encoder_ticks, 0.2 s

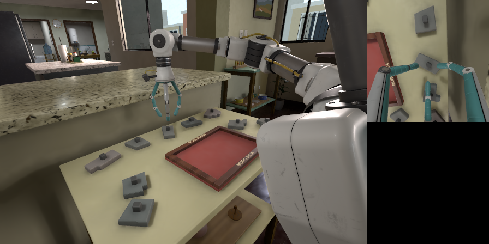R joints 128 28 -94 71 -78 97 -107, 714 -92 827, 0 0 -100, 87 -50 0, 59, tips 0 -36 199, 31 18 199, -31 18 199. Torso joints 95. Base. Camera 82 280 1104, 75 -53 -39, -59 -80 -4
3507,2367,975,2855,1158,3157,831,59,0,-36,199,31,18,199,-31,18,199,95,0,0,2048

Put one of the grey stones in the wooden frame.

3483,2374,971,2876,1144,3132,837,59,0,-36,199,31,18,199,-31,18,199,95,0,0,2048
